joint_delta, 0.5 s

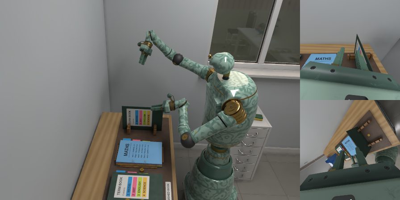R joints 103 41 -46 60 141 -134 -73, 594 -313 501, 31 48 -82, -45 -69 -57, 34. L joints 59 9 -77 114 17 -110 -83, 512 -52 273, 95 -16 -25, -20 -97 -16, 34. Torso joints 338. Base. Camera 603 1342 1193, -4 -85 -52, -100 3 3

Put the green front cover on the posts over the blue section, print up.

R501500500499500500500500 L450353440335316476668500 B500500500
